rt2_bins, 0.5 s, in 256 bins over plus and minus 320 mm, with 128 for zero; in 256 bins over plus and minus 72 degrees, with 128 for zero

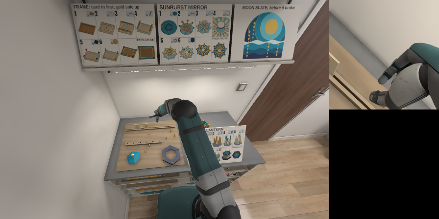R 689 248 967, -5 7 -100, 97 23 -3, 8, tips 16 31 125, 16 64 125, 6 43 74. Base. Camera 23 174 1706, 74 1 -68, 1 -100 0

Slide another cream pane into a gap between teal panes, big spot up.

0 125 181 128 139 128 131 235 128 128 128 128 128 128 128 128 128 128 128 128
